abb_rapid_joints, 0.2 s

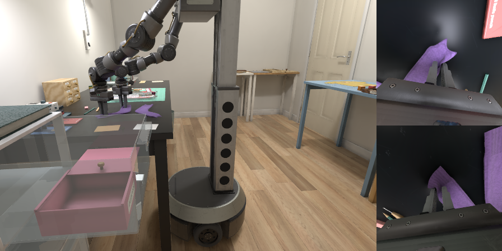R joints 17 -5 -21 59 -8 -77 -40, 480 -95 774, 0 0 -100, -94 34 0, 15. L joints 35 -7 -25 31 -20 -64 -67, 544 83 775, 0 0 -100, 94 -34 0, 11. Torso joints 945. Base. Camera 165 1217 1074, -6 -95 -32, -100 6 -1
T_ROB_R: MoveAbsJ [17.5,-5.3,-21.4,59.2,-8.4,-77.2,-40.0], vmax, fine, tool0;
T_ROB_R: g_MoveTo 14.8;
T_ROB_L: MoveAbsJ [34.8,-7.4,-25.2,30.8,-20.1,-64.1,-66.9], vmax, fine, tool0;
T_ROB_L: g_MoveTo 11.2;
Set_torso [944.9];
Set_base [0.0,0.0,0.0];

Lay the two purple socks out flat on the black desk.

T_ROB_R: MoveAbsJ [16.9,-5.1,-22.3,59.8,-8.0,-77.2,-39.6], vmax, fine, tool0;
T_ROB_R: g_MoveTo 9.7;
T_ROB_L: MoveAbsJ [33.6,-6.9,-25.6,33.1,-20.5,-65.2,-66.1], vmax, fine, tool0;
T_ROB_L: g_MoveTo 0.3;
